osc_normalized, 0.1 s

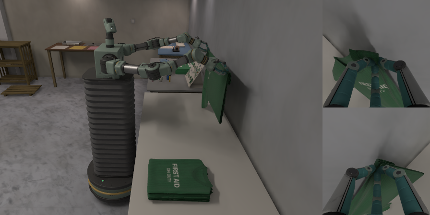R 836 -318 530, 90 1 -43, -43 0 -90, 2, tips 0 -10 146, 5 6 144, -6 7 144. L 834 320 529, 90 0 -44, 44 0 90, 2, tips 0 10 146, 6 -7 145, -5 -7 145. Base. Camera 393 -1780 983, 2 90 -44, 100 -1 2

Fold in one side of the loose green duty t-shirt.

[0.028, 0.004, 0.045, -0.001, -0.038, 0.000, 1.00, 0.000, 0.000, 0.000, 0.000, 0.000, 0.000, 0.000, 0.000, 0.000, 0.031, 0.003, 0.039, 0.007, -0.031, 0.001, 1.00, 0.000, 0.000, 0.000, 0.000, 0.000, 0.000, 0.000, 0.000, 0.000, 0.000, 0.000, 0.000]
